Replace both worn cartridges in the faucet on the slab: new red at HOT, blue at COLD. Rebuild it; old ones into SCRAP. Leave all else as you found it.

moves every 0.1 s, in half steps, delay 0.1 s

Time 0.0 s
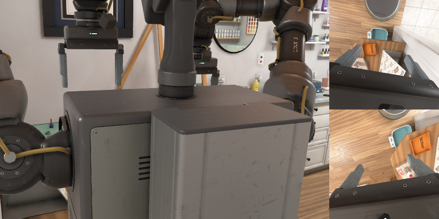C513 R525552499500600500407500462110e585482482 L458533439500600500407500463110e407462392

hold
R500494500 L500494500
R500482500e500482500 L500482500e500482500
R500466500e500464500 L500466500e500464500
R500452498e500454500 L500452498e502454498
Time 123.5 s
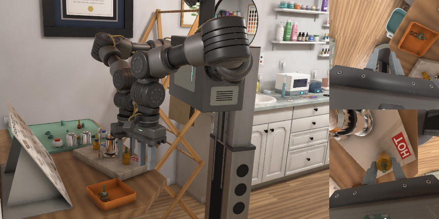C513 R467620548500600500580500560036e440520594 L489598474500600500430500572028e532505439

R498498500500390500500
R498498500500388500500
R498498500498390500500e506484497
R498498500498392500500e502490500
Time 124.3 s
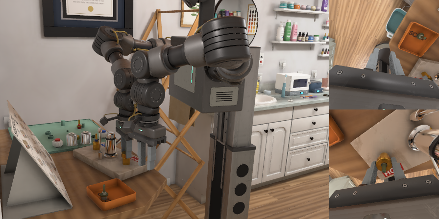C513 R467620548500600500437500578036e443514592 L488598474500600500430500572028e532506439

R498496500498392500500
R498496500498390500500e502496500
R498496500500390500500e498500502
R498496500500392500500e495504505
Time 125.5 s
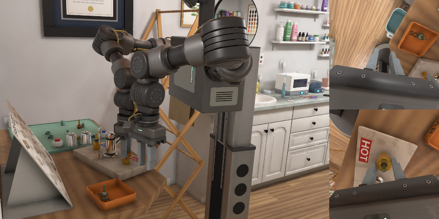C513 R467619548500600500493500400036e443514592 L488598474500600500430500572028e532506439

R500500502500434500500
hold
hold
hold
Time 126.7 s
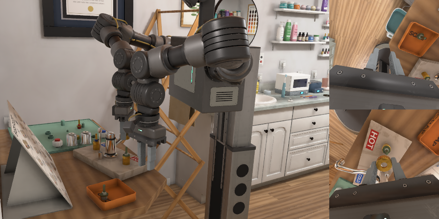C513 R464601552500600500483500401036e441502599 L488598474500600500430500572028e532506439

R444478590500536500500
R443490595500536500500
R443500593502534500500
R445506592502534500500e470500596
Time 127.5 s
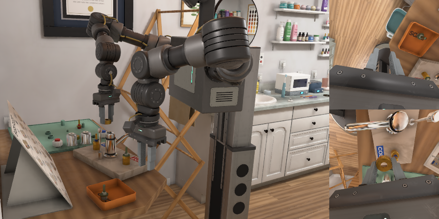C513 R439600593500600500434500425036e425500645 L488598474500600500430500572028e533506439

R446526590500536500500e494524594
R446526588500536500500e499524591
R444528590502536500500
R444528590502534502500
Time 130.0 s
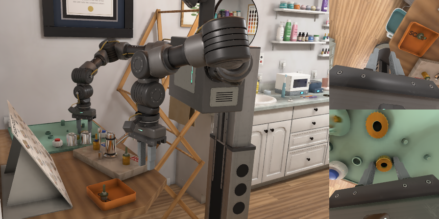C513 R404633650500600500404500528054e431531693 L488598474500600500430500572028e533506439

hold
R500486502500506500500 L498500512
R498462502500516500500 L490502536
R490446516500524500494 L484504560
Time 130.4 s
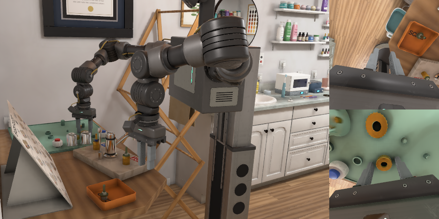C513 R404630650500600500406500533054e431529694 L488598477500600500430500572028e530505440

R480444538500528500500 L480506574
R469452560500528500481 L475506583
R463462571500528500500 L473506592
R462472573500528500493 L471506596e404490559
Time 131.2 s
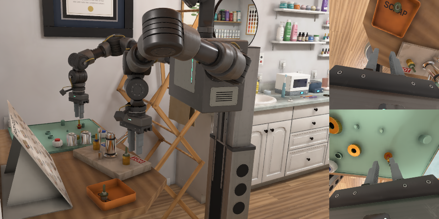C513 R392618672500600499425501566028e437524704 L477601512500600500430500572028e497502460

L472506598
L473508594
L475508591
R502500500 L477512583e453508581
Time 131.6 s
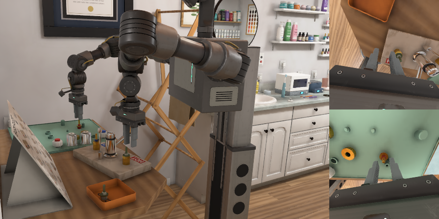C513 R391620674500600500430500571028e437525704 L471603535500600500430501572028e478504482

L479516570
R500500500 L485522553
L490528536
L495526519
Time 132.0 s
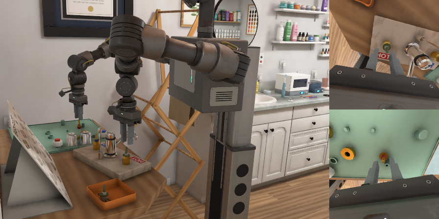C513 R391620674500600500430500571028e437525704 L467607547500600500430500572028e471507494

L499514506
hold
hold
L500514500
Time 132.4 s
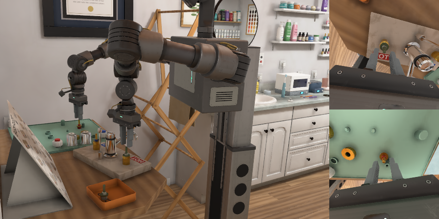C513 R391620674500600500430500571028e437525704 L467609548500600500430500572028e471509495

L498528500
R500500500500502500500 L498530500
L500522498
hold
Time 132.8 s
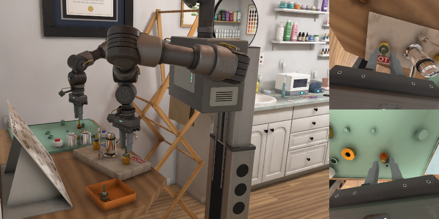C513 R391620674500600500430500572028e437525704 L467614548500600500430500572028e470513496

L502504500
hold
L500500500500500500472
hold
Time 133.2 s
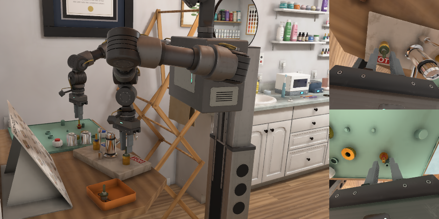C513 R391620674500600500430500572028e437525704 L467615548500600500430500572028e470514496

hold
hold
hold
hold
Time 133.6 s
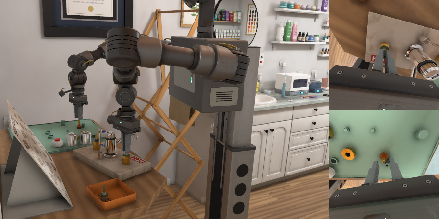C513 R391620674500600500430500572028e437525704 L467615548500600500430500572007e470514496

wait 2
R502516500 L500484500
R502530500 L500468498
R502530500 L500458486
R500520500500500500472 L499460468
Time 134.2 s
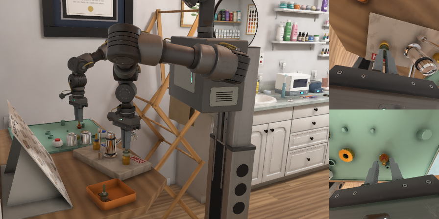C513 R391625674500600500430500572028e437528703 L467610547500600500430500572007e471510494

R502510498 L498474440e531470444
R502502498 L496490417
L496502403
L495510395
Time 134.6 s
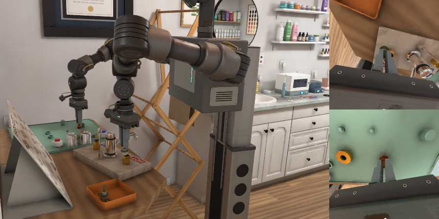C513 R391626674500600500430500572007e436528703 L466606531500600500430500572007e479506480

L495514395
L495514395
L495520397e556512432
L497530407e548516445
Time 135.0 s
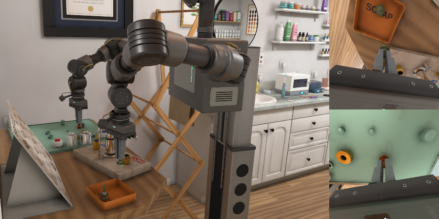C513 R391626674500600500430500572007e436528703 L465610509501600500430500572007e491509463

L497546436e527530465
L498558466e507542483
L498560488e495542495
L500552498
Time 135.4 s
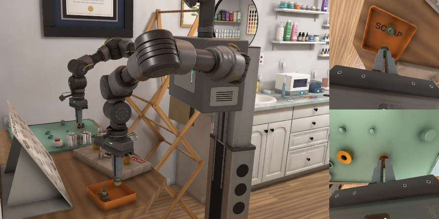C513 R391626673500600500430500572007e436528703 L464621500500600500430500572007e494517459

L500536500
L500524500
L500514500
hold
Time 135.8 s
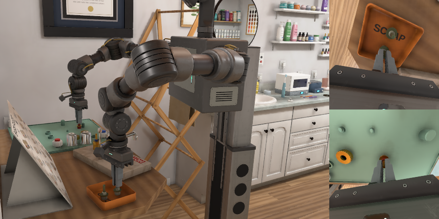C513 R392626674500600500430500572007e436528703 L464627500500600500430500572007e493522459

hold
L500500502500500500521
hold
hold
hold
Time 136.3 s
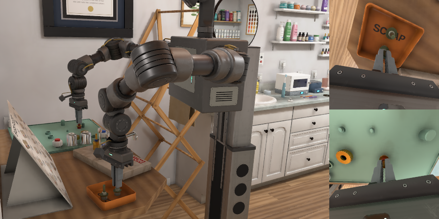C513 R391626674500600500430500572007e436528703 L464627500500600500430500572020e492522459

hold
hold
R500496500 L502494500
R500480500 L502472498
R502458500 L502448498
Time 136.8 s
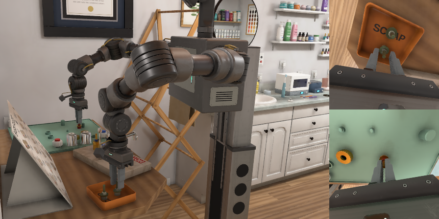C513 R391626674500600500430500572007e437528703 L464626500500600500430500572028e493520459

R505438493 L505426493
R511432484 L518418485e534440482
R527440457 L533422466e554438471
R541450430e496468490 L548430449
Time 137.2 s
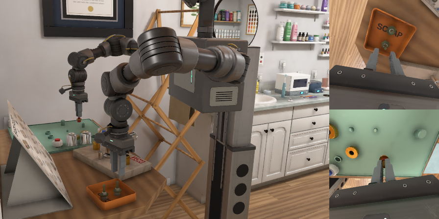C513 R393613671500600500430500572007e438522705 L466611497500600500430500572028e500508455

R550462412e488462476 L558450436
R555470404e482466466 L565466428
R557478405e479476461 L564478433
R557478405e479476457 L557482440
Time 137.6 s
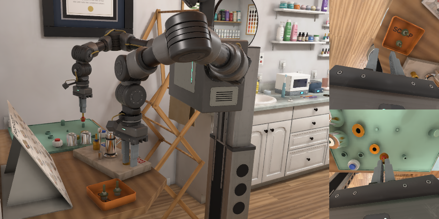C513 R404606653500600501430499572000e435515698 L479601484500600500430500572028e520504444

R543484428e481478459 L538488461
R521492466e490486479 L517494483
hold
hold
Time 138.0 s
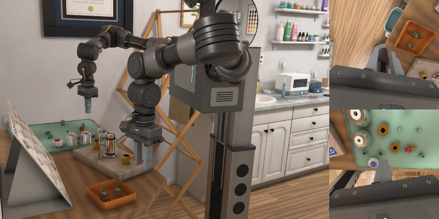C513 R411603641500600501430499572000e432512693 L486599477500600500430500572028e528504441

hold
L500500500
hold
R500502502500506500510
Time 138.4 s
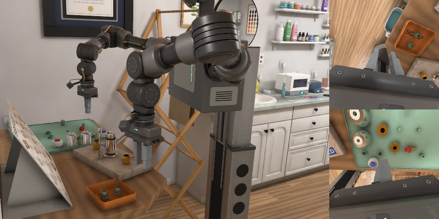C513 R411603641500600500430500572000e432512693 L485599477500600500430500572028e527504441

R494508511500520500507
R489512518500532500509
R487514520500536500500
R489514520500536500509
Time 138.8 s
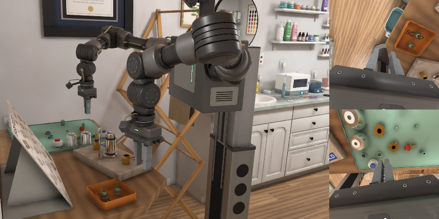C513 R409605643501600500443500582008e433514695 L485599477500600500430500572028e527504441

R489512518500538500500
R489512518500538500504
R489514520500538502500
R489514520500536502504
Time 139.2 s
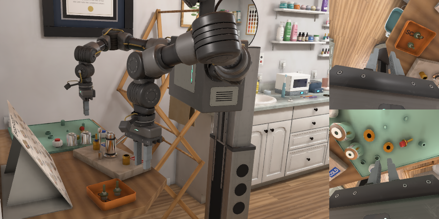C513 R407607647501600500464500593017e433516697 L486599477500600500430500572028e527504441

R489514520500536500500
R489514518500538500505
R489514518500538500500e503504506
R487512518500536500504
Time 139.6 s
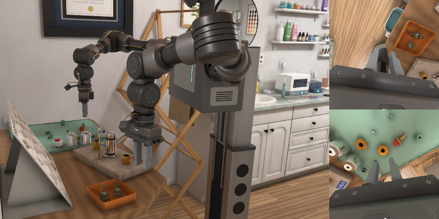C513 R405610651500600500491500600026e434519699 L485599477500600500430500572028e527504441

R487512520500536500500
R489514520500536500504
R489514518500538502500
R489514518500538502504
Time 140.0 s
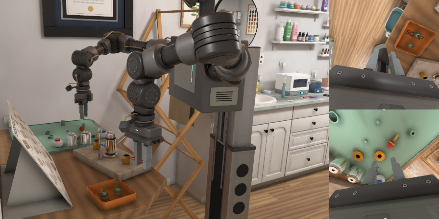C513 R402614656500600500521500598034e435521701 L485599477500600500430500572028e527504441

R491514518500536500500
R489516518500536500505
R489516518500538500500
R491516518500538500504
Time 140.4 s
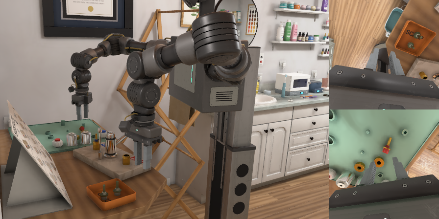C513 R400617659500600500547500588043e436524702 L485599477500600500430500572028e527504441

R490518516500536500500
R492520513500536500500
R495522507500538500500
R498524502500538502500
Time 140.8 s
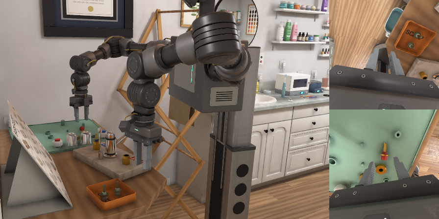C513 R398621662500600499569500572047e436527702 L485599477500600500430500572028e527504441

R500526500502536502500
R500530502500532500500e495512495
R500534500500522500500
R500536500500512500500
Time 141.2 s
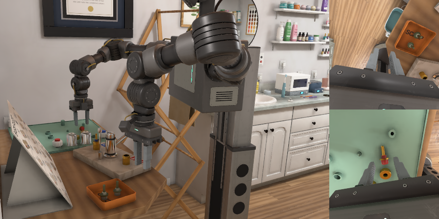C513 R398627663500600500585500553047e435530701 L485599477500600500430500572028e527504441

R500532500
R500524500
hold
hold
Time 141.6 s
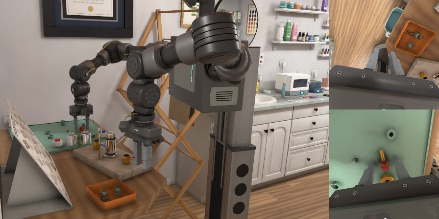C513 R398633663500600500586500550047e435533700 L485599477500600500430500572028e527504441

R502500500500500500470
hold
hold
hold
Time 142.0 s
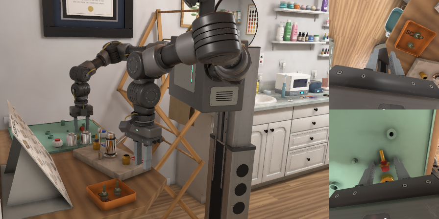C513 R398633663500600500586500550033e435533700 L485599477500600500430500572028e527504441

hold
hold
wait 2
R500484502
R498470502500502500500
